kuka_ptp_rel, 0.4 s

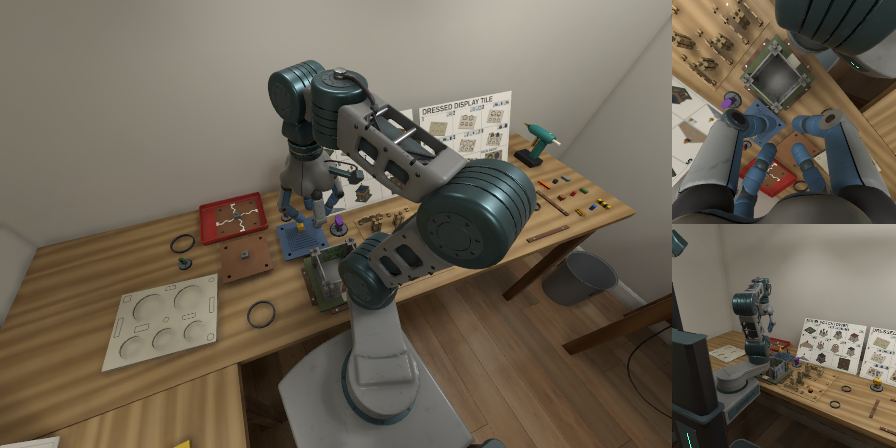R joints 24 -42 -31 119 -2 93 -63, 381 -8 279, 0 0 -100, 12 99 0, 36, tips 0 -27 158, 28 0 158, 0 28 157, -28 0 158. Torso joints 537. Base. Camera 8 127 706, 57 -30 -76, -46 -89 0

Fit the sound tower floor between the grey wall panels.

PTP_REL {A1 -7.48, A2 1.03, A3 12.43, A4 0.29, A5 3.00, A6 -12.48, A7 3.91}
GRIP(36.6)
